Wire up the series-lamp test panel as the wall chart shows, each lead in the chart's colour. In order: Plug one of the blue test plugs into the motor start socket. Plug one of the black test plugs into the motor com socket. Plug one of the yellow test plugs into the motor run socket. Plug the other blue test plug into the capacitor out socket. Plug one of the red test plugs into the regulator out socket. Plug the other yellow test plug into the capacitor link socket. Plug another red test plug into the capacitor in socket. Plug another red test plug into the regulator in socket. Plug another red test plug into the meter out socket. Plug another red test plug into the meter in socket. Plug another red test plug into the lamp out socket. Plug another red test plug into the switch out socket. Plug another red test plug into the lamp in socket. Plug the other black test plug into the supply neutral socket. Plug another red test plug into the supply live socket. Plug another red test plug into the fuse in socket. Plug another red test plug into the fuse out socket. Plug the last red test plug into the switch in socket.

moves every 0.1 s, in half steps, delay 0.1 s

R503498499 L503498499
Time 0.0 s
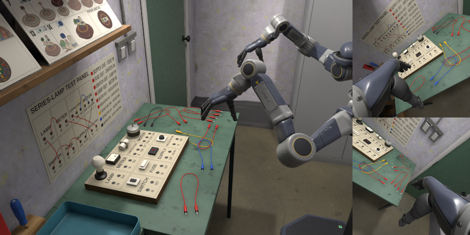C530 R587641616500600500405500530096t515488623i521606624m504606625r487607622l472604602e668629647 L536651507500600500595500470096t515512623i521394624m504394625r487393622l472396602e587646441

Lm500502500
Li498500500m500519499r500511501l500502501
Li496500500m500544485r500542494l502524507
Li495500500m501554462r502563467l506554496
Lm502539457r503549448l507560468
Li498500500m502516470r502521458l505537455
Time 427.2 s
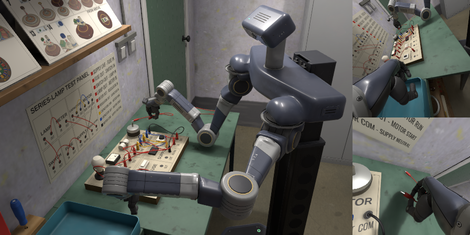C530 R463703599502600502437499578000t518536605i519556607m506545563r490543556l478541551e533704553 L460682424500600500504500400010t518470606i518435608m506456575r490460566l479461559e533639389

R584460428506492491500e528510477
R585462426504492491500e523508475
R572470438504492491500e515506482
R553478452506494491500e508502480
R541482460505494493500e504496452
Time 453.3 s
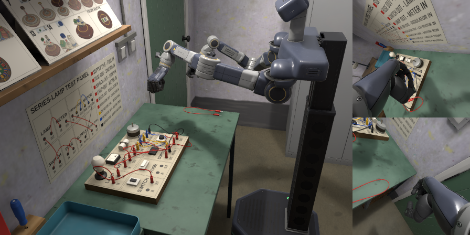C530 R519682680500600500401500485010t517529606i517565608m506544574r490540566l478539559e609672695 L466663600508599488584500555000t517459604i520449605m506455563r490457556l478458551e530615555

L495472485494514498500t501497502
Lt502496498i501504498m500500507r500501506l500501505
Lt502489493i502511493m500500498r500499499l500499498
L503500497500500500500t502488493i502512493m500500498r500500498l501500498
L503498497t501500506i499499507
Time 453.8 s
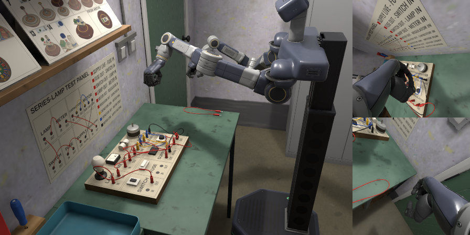C530 R519682680500600500401500485010t517529606i517565608m506544574r490540566l478539559e609672695 L464657597508598484588500547000t517459606i520449607m506456571r490459564l479460557e530613554

Lt499524517i496473518m500500502r500500502l500500502
Lt498537516i496460516m500500503r500500502l500500502
Lt499535509i497466507r500500502
Lt499522502i499481500l500500501
L501496496t499510500r500500501
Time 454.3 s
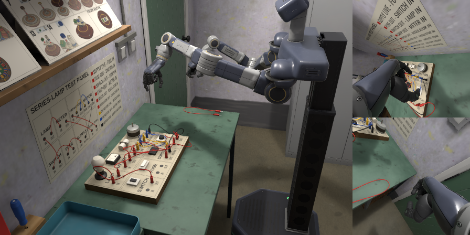C530 R519682680500600500401500485010t517529606i517565608m506544574r490540566l478539559e609672695 L465657597508598484588500547047t516495624i515410625m506456574r490460565l479461559e530613554

L501490498t499503500i500497500
L503484499
L502482501
L500482500
L500480500
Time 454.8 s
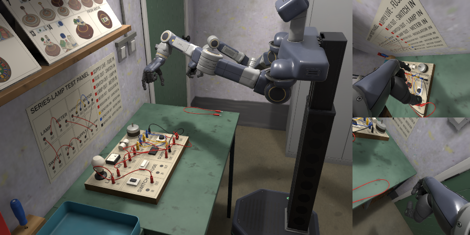C530 R519682680500600500401500485010t517529606i517565608m506544574r490540566l478539559e609672695 L464654598508598484588500547055t515500624i515405625m506456574r490460566l479461559e531612556

L503480499
L503480499
L501482498
L501488498
L501492498
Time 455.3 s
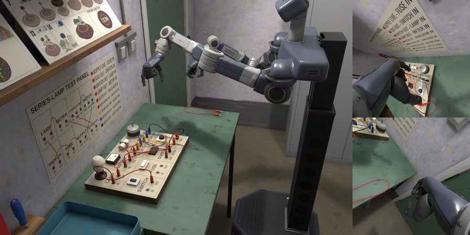C530 R519682680500600500401500485010t517529606i517565608m506544574r490540566l478539559e609672695 L464649599508598484588500547055t515500624i515405625m506456574r490460566l479461559e533611559

hold
hold
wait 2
L504500495
hold
L504500495
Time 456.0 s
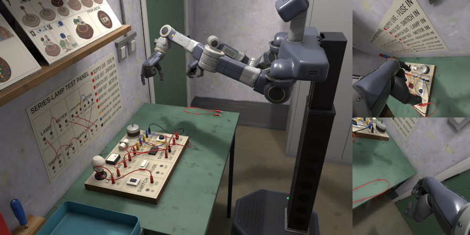C530 R519682680500600500401500485010t517529606i517565608m506544574r490540566l478539559e609672695 L464648599508598483588500547055t515500624i515405625m506456574r490460566l479461559e533611559

hold
hold
L505482493t500498500i500502500
L510472491501500498500t501494497i500509493
L518492488t501489491i500513487
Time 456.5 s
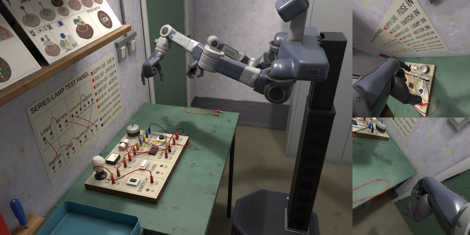C530 R519682680500600500401500485010t517529606i517565608m506544574r490540566l478539559e609672695 L464646598509598484588500547052t515499624i515407625m506456574r490460566l479461559e533610558

L523526485498500499500t501487483i501513483
L525562486496500499500t500490485i501510489e483514466
L524586488495500496500t500490491i501510495e483526472
L522598487t500490497i501511499e480536475
L521602489496500499500t501488499i500505500e482544480
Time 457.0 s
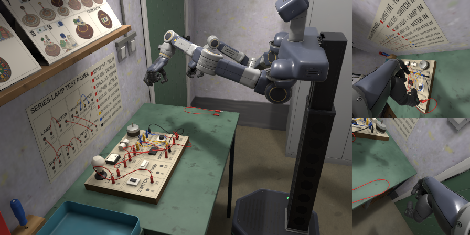C530 R519681679500600500401500485010t517529606i517565608m506544574r490540566l478539559e609672695 L470660595510598481588500547023t516481607i517428607m506456574r490460566l479461559e529614549

L521604489494500498500t501492500i500505500e487544489
L521600491t500503500i500502499
L518586492497500497500t500498498i502510496m500500498r500500498l500500498
L514570492t500501500i500502500m500500501r499500500l501500500
L509550495t501498501m500500501r500500501l500500501
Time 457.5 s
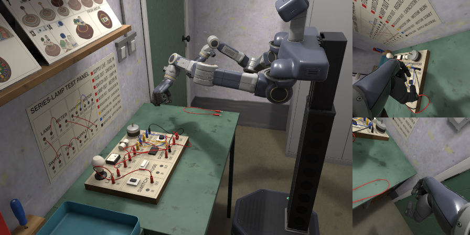C530 R519682680500600500401500485010t517529606i517565608m506544574r490540566l478539559e609672695 L475686593513597477588500547010t517473605i518438605m506456573r490460565l479461559e525625546

L507532494t501498500i500500501m500500501r500500501l500500501
L503514497t501491497i502508497m500500497r500500498l500500498
Lt500499500i500499501m499500500r500501500l501500500
L503498499m500500501r500500501l500500501
Ll500500501
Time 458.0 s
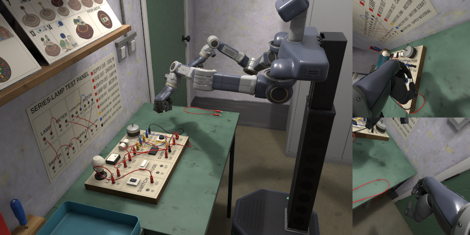C530 R519682679500600500401500485010t517529606i517565608m506544574r490540566l478539559e609672695 L476692593513597477588500547005t518468605i519439607m506457573r490460565l479461559e525628546

L503498497t499505500i499495500
L510498491502494501500t499510501i499489500
L520498486505488504500t499510501i499490500
L532500485509480506500t499506500i499494500e498496478
L540504481512472509500e498494478
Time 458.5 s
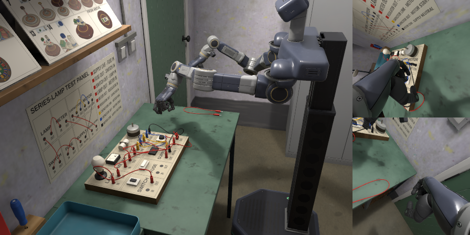C530 R519682680500600500401500485010t517529606i517565608m506544574r490540566l478539559e609672695 L478692592512597480585500552024t517480607i517426608m506457574r490460566l479461560e525627543

L547506480513468510500
L551510479513466510500
L551512479513466511500
L549514478511468511500
L543514483509472510500e498510489
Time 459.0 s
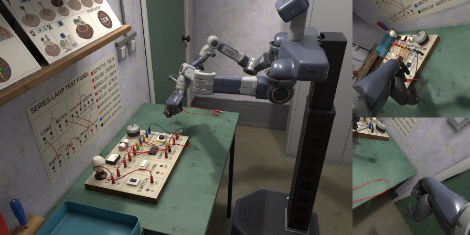C530 R519681679500600500401500485010t517529606i517565608m506544574r490540566l478539559e609673695 L491695587505600495566500575024t516481606i516426608m506457574r490460566l479461560e524629535

L536514484505478509500e500494494
L526516489502486505500e501494498
L516516493502492501500e500496504
L508510497
L503502497
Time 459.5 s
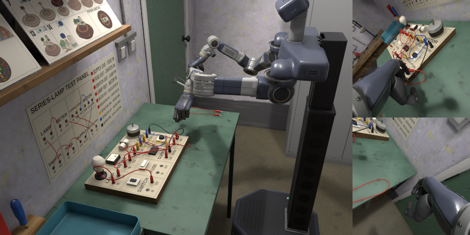C530 R519681679500600500401500485010t517529606i517565608m506544574r490540566l478539559e609672695 L498700585501600500554500584024t516481606i516426608m506457574r490460566l479461560e524628534

hold
hold
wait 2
L500498500
hold
hold
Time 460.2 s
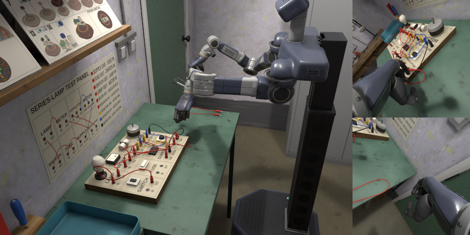C530 R519682679500600500401500485010t517529606i517565608m506544574r490540566l478539559e609672695 L498700585501600500554500584024t516481606i516426608m506457574r490460566l479461560e524628534

hold
L495530496
L490560494
L493570495e498540510
L499566497e499530514
L503556499501500503500e501532509
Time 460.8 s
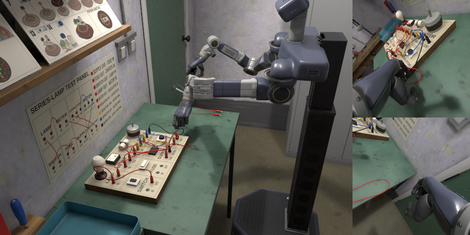C530 R519682679500600500401500485010t517529606i517565608m506544574r490540566l478539559e609672695 L496712584501600499554500584024t516481606i516426608m506457574r490460566l479461560e523635536

L503546497e501532509
L503534497e502520507
L503522499
L507516505
L511510515
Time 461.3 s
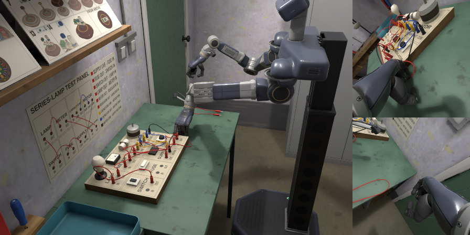C530 R520682680500600500401500485010t517529606i517565608m506544574r490540566l478539559e609672695 L497722585500600499554501584025t516481606i516426608m506457574r490460566l479461560e524640539

L515504523
L519500529
L524500533
L525500535
L523500535
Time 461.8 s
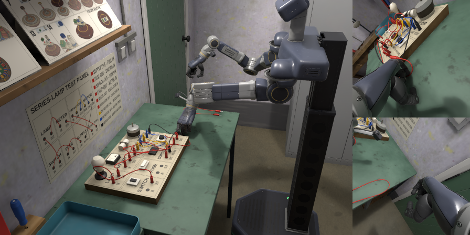C530 R519681679500600500401500485010t517529606i517565608m506544574r490540566l478539559e609672695 L501722592500600500554500584025t516481606i516425607m506457574r490460566l479461560e525643545

L523500535e508502535
L523500535e509500538
L523500535
L524500537i500502500
L523500535
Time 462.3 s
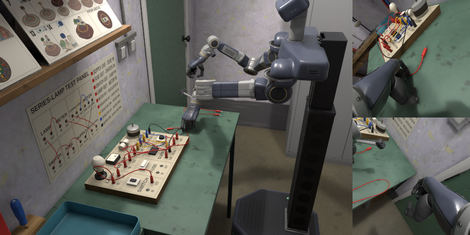C530 R519681679500600500401500485010t517529606i517565608m506544574r490540566l478539559e609672695 L507722602500600500553500585025t516481606i516425608m506457574r490460566l479461560e527644555

L523500535
L523500535
L524500533
L522500532e516500536
L520500531
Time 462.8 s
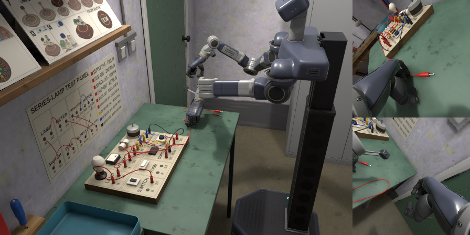C530 R519682680500600500401500485010t517529606i517565608m506544574r490540566l478539559e609672695 L513722612500600500554500584024t516481606i516426607m506457574r490460566l479461560e531645564

L519500529
L518500524
L514498518i500501501
L504496501
L493490484
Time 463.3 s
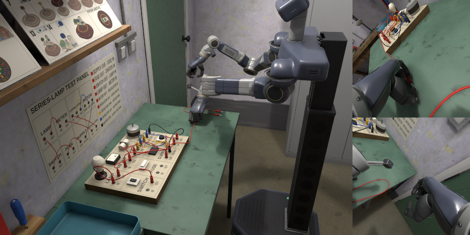C530 R519682680500600500401500485010t517529606i517565608m506544574r490540566l478539559e609672695 L517722619500600500554500584024t516481606i516426608m506457574r490460566l479461560e534646569

L489476479i500499500
L492462482
L497448490
L501440496e494464493
L502442501e497464497
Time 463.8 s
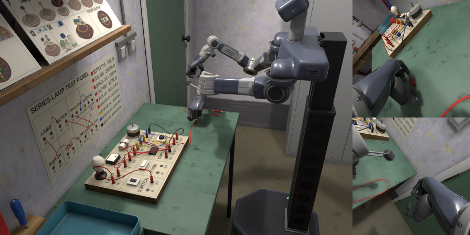C530 R519682679500600500401500485010t517529606i517565608m506544574r490540566l478539559e609672695 L515713616500600500554500584024t516481606i516426608m506457574r490460566l479461560e531639565

L503452503e500472504
L502472501e501486503
hold
hold
hold
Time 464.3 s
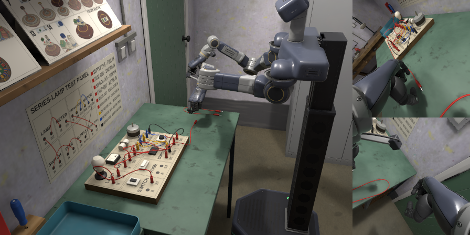C530 R519682680500600500401500485010t517529606i517565608m506544574r490540566l478539559e609673695 L515705616500600500554500584024t516481606i516426608m506457574r490460566l479461560e531636565

R503478497 L504498495500508500500t501492500i500505499
R505454498501500503500 L506496491500518500500t502490500
R503428497 L506498491500530500500t501492500i501505500
R501410498 L504500491500540500500t500499500i501505500
R498410499498500499500e470436516 L504504491500546500500i501505500
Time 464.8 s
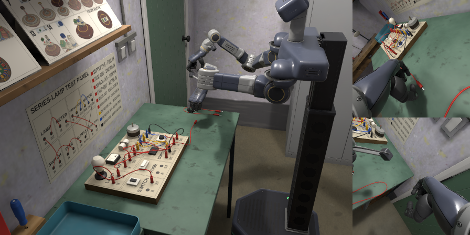C530 R520667680499600501401499485010t517529606i517565608m506544574r490540566l478539559e604665697 L516705615500600499570500571012t517472606i517432608m506457574r490460566l479461560e529634560

R500420500 L502506490502550501500t500501500i500503500
R503442499 L504506491502552501500t500498500e489480463
R501464498 L504506491500552500500t500497499i500504499m500500499r500500499
R501482498 L504508491500552500500t500498500i500501500m499500500
L504508491501552498500t501497499i501504499m500500499r500500499l500500499
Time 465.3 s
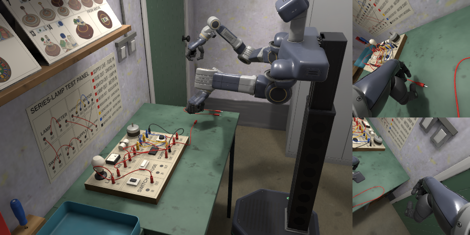C530 R519654680499600500401499485010t517529606i517565608m506544574r490540566l478539559e600655699 L516707613500600500596500530009t517470606i518437607m506457574r490460566l479461560e526630550

R501498496 L504510491501552498500t500500501i500498500m500500501r500500501l501500500e492484454
L502512490500552500500t500501500r500500501
L502512490502550501500i499498501
L503512493502548501500
L503514493500542500500e499496465
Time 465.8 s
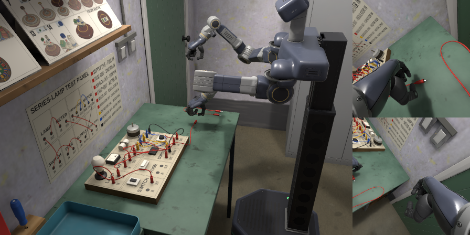C530 R519654680499600500401499485010t517529606i517565608m506544574r490540566l478539559e600655699 L517710612500600500598500481010t517471606i517435608m506457574r490460566l479461560e524627537

L503516493500534500500e499496470
L502518494502520501500e498506478
L502520494501510498500e500512496
L503512497
hold
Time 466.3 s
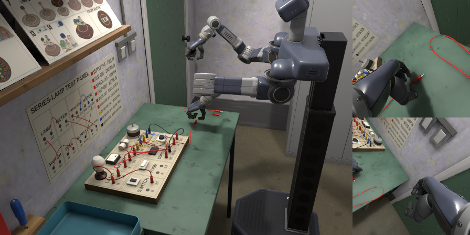C530 R519654680499600500401499485010t517529606i517565608m506544574r490540566l478539559e600655699 L517715610501600499593499464010t517471606i517435608m506457574r490460566l479461560e524628533

hold
hold
L493514502502496501500
L486528503502492501500
L491530501
L498526499
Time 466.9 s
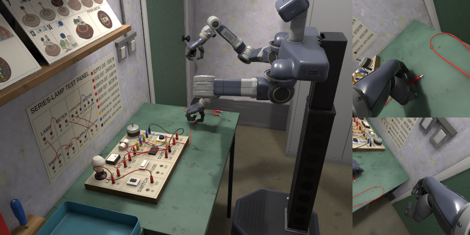C530 R519654680499600500401499485010t517529606i517565608m506544574r490540566l478539559e600655699 L515720611501600500594499467010t517471606i517435608m506457574r490460566l479461560e523632534

L501518498499500502500
L501512496
hold
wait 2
Lt500495500i500504500
hold
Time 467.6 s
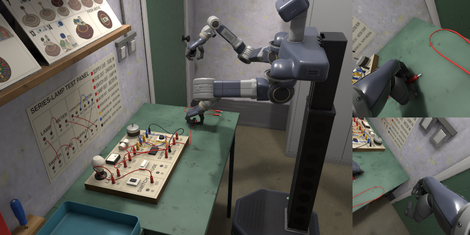C530 R519654680499600500401499485010t517529606i517565608m506544574r490540566l478539559e600655699 L515723611500600500595500467009t517471606i518436607m506457574r490460566l479461560e523634535

Li500504500
Li500504501
Lt500499500i500504501
Lt500498500i500504500
Lt500502500i500501500
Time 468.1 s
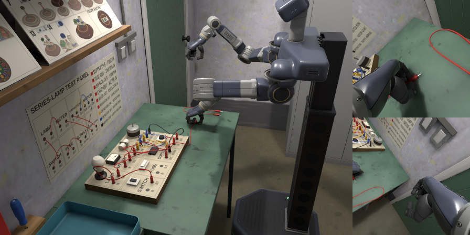C530 R519654680499600500401499485010t517529606i517565608m506544574r490540566l478539559e600655699 L515722611500600500595500467002t517466606i518441608m506457574r490460566l479461560e523634535

Lt501496497i501505497m500500498r500500498l500500499
Lt501490494i502510494m500500497r500500497l500500497
Lt502486493i503513493m500500497r500500497
L503502499i502511494m500500497r500500497l501500497
Lt502487494i503512494m500500497r500500497
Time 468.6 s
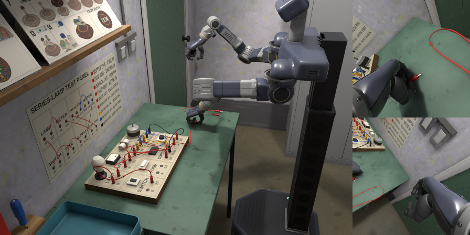C530 R519654680499600500401499485010t517529606i517565608m506544574r490540566l478539559e600655699 L515723611500600500595500467000t518464605i519443606m506457571r490460563l479461557e523634535

L503490499m500500497r500500497l501499498e500490500
L501474496m500500497r500500497l500500498e501476498
L497442492i503513493m500500497l500500498e502460484
L492410486m500500497r500499497l500500498e505442470
L479392477e511430455
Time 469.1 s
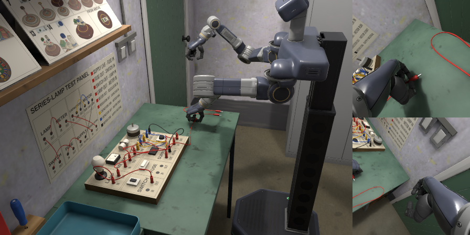C530 R519654680499600500401499485010t517529606i517565608m506544574r490540566l478539559e601655699 L514714610500600500595500467000t518464605i519443607m506457566r490460559l479461553e524626531

L460388469m500499498l500499499e517428445
L446394462498500499500e523434442
L439400459i503513492m500499498r499499499l500499499
L435404457497502501500e517482440
L432410454495504502500e509514443
